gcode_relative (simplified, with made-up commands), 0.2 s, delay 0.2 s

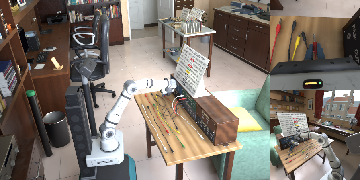R 576 344 777, -20 61 -77, 95 31 1, 12. Camera 257 -1567 1862, 3 88 -47, 100 -7 -7

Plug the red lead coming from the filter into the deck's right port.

G91 G1 X1.3 Y-5.7 Z20.7 A0.0 B0.1 C-7.7 S0.4
